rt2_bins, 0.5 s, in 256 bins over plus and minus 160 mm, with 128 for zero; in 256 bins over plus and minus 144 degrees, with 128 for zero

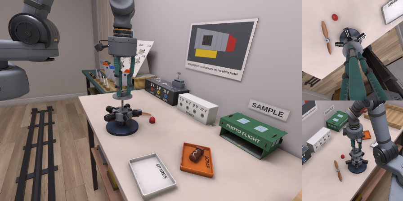R 409 -229 964, 0 0 -100, -29 -96 0, 31. Base. Camera 20 -674 1155, 74 57 -36, 63 -77 6

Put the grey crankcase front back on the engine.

0 128 129 123 128 128 128 255 128 128 128
